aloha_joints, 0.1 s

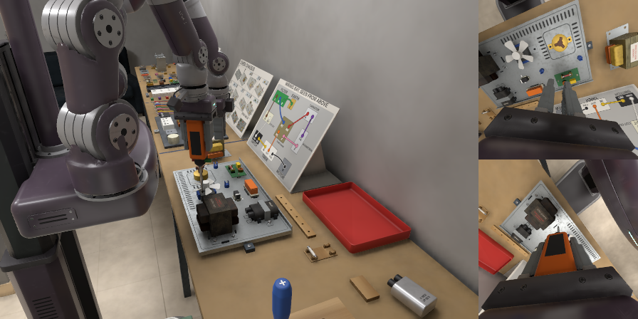R joints -44 5 18 125 0 32 -16, 261 6 217, 0 -1 -100, -87 49 0, 46. L joints -1 11 29 115 -1 24 -28, 364 187 161, 0 0 -100, 49 87 0, 19. Torso joints 780. Base. Camera 126 -780 568, 26 85 -45, 95 -31 -3
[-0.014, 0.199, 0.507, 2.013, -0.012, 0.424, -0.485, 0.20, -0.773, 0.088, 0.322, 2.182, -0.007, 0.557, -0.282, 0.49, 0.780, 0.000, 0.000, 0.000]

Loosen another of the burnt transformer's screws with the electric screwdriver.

[-0.013, 0.200, 0.508, 2.013, -0.010, 0.422, -0.487, 0.20, -0.766, 0.144, 0.384, 2.184, 0.003, 0.432, -0.298, 0.39, 0.781, 0.000, 0.000, 0.000]
